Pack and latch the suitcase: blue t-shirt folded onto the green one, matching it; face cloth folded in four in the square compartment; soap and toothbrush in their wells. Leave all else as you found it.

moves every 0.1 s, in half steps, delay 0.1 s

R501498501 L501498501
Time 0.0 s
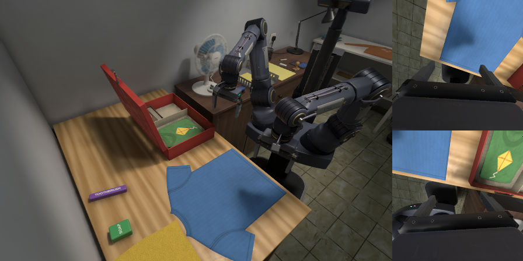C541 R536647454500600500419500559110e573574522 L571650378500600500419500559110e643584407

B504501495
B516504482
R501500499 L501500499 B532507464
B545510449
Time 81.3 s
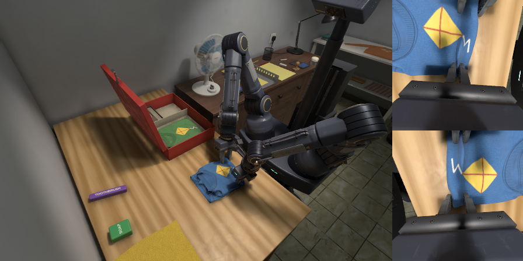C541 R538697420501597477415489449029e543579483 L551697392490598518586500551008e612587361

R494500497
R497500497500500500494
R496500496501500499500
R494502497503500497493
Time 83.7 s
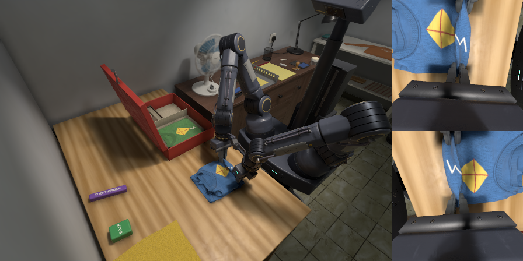C541 R535693418506598479414494449007e540581484 L550693392486598516585504552008e614586362

R498448496496500507500 L497448500495500509500
R494444495496500507500 L494444497493500510500
R491442492495500509500 L491440495493498510500
R488438489493500510500 L490438493493496510500
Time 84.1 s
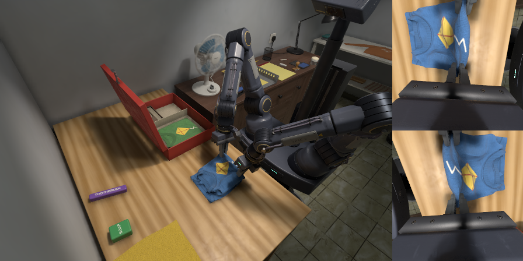C541 R534682417501597476415488449007e547577490 L549682391479597512584512552008e622581365

R484434488493498510500 L487434491493496510500
R480434490493498510500 L483432489493496510500
R480432490493498510500 L483430489493494510500
R481430491493498510500 L484430491493494510500
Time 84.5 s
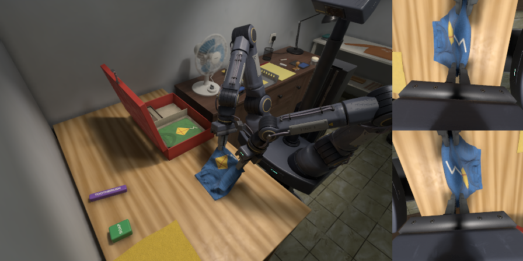C541 R530668414494596472416480449007e554575496 L546668389472596506582520554007e630577368

R483428492493498510500 L486428495493496510500
R483430495495498509500 L486430498495496509500
R484430496495496509500 L487430499495496509500
R486434498492498509500 L487432502495496509500
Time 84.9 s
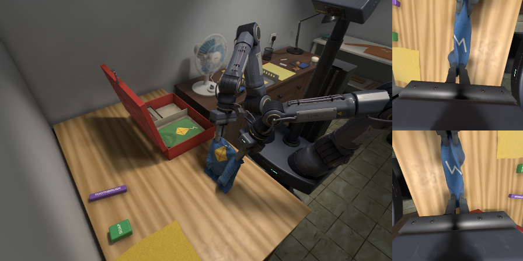C541 R526653413488594468419472449007e560574501 L542653388466594501578528556007e636575371

R486434501493498507500 L487432505495496509500
R486438506496498507500 L489438506495496509500
R486440509497496506500 L489442509496496507500
R489444512496496504500 L491446513497496503500
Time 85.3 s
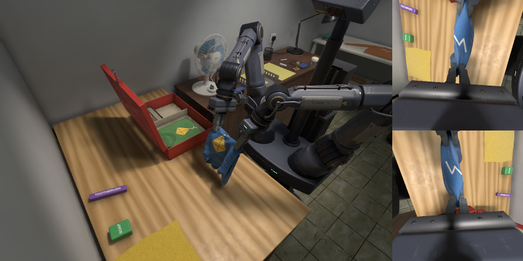C541 R522639413484592464421466449007e564574505 L539639389460592497574535557007e639574373

R489450515497498503500 L491450516499496501500
R489456515 L492456517497496503500
R491460513499498501500 L494460516
R494466513 L495466514499498501500
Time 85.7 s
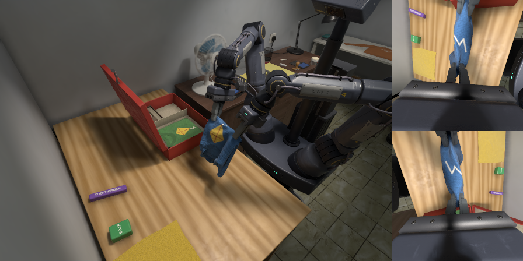C541 R520629416483591462423464448007e567574507 L537629392459591494572537559007e637574375

R496480510500498503500 L499480510
hold
R501498501499500501500 L501498501500500503500
R503498500
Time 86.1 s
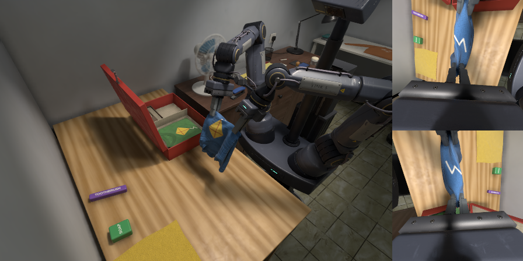C541 R519625418483591462424463447007e568574508 L537625394459591494572537559007e636574375

hold
hold
hold
L503498500
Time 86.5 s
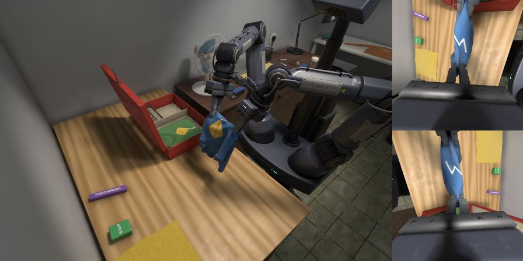C541 R519625418483591461424463447007e568574508 L537625394458590494572537559007e637574375

L504498498
hold
hold
hold
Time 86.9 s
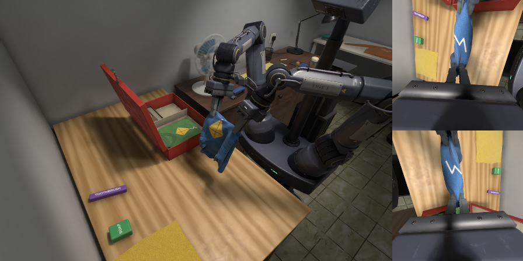C541 R519625418483591461424463447007e568574508 L537625393458590494572537559007e637574375

hold
hold
hold
hold
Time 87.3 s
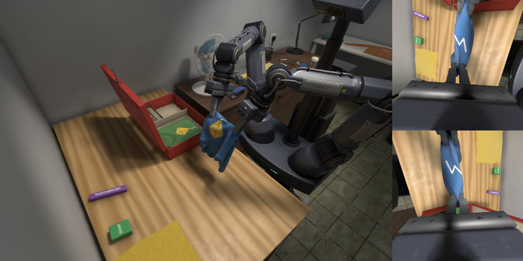C541 R519625418483591461424463447007e568574508 L537625393458590494572537559007e637574375

hold
hold
hold
hold
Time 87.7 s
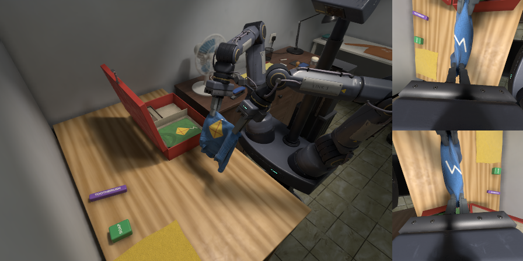C541 R519625418483591461424463447007e568574508 L537625393458590494572537559007e637574375

B500499500
B500491500
B500477501
B500461501
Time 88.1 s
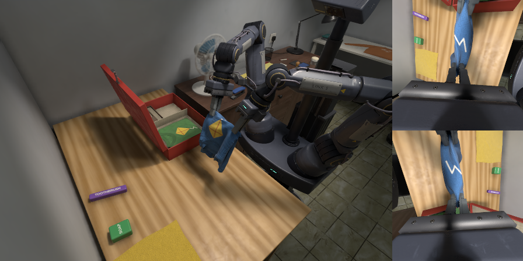C541 R518625419482591462424463447007e567574509 L536625394458590494571537559007e636574376

B500450501
B500446501
B501448502
B501455501
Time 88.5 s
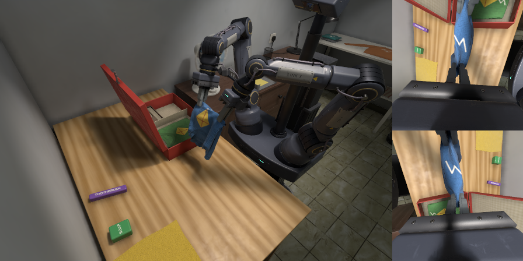C541 R505625436483590461424463447007e556574524 L523625412458590494571537559007e625574392

B500468501
B500484500
hold
hold
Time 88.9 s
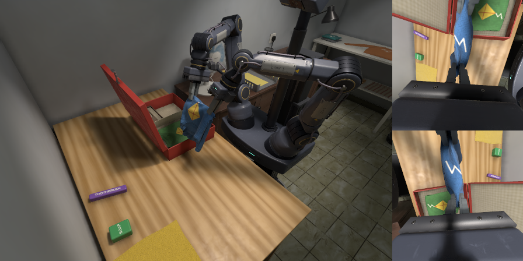C541 R497625445483590461424463447007e546574536 L516625421458590493571537559007e616574403

hold
hold
hold
hold
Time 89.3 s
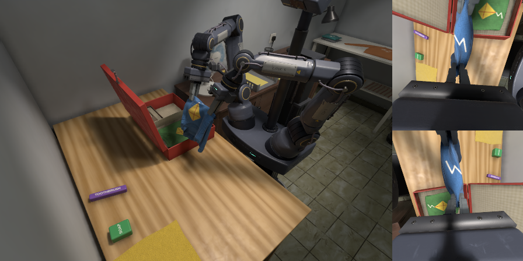C541 R498625445483591461424463447007e547574535 L516625421458590494571537559007e616574403

hold
hold
R489494512 L489494512
R476490524 L476490524
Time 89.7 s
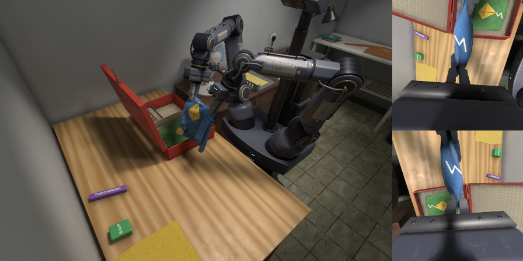C541 R498625445483591461424463447007e546574535 L516625421458590494571537559007e616574403

R465490533 L465490533
R460492534 L460492534
R454492539 L456492539
R451494542 L451494542
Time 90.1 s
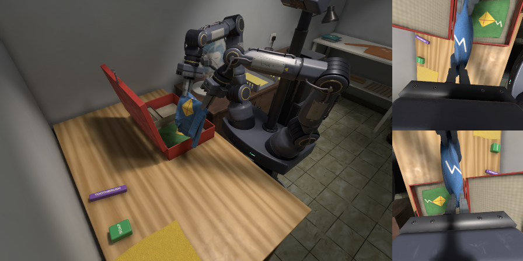C541 R489624451483590461424463447007e547574536 L507624428458591494571537559007e607575404

R448496542 L448496542
R444498544500502503500 L444498544
R436500550 L437500548499500501500
R432504551 L432506551
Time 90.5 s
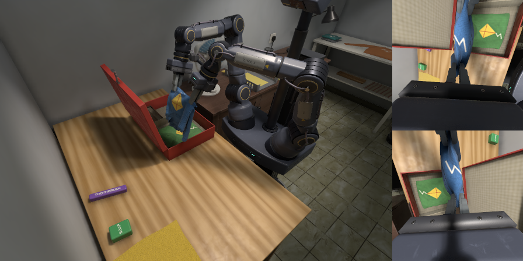C541 R477623461482590461424462447007e547574535 L495623437458591494571537559007e594577409

R430512550497500503500 L430512550499500504500
R435516544 L434516545497500506500
R453518533499500504500 L452518532
R471522517499500504500 L473522518499500504500
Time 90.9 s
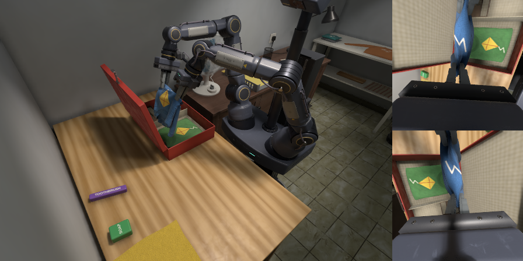C541 R462626471481590460424461448007e543574533 L480626447457590492571539559007e578583418

R486532503499502504500 L485532502
R493542496497502503500 L493542496497500503500
R493546493497500503500 L494546492
R495544493 L495544493
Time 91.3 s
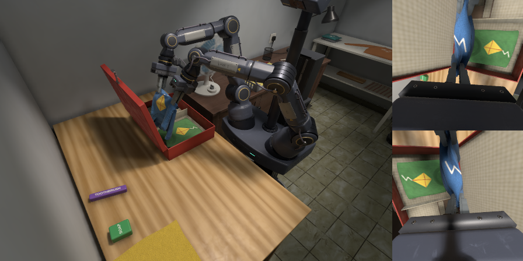C541 R458634472479589459425459449007e541575532 L477634448455589491570541558007e574585419

R498526496 L500528494
hold
hold
R504498498
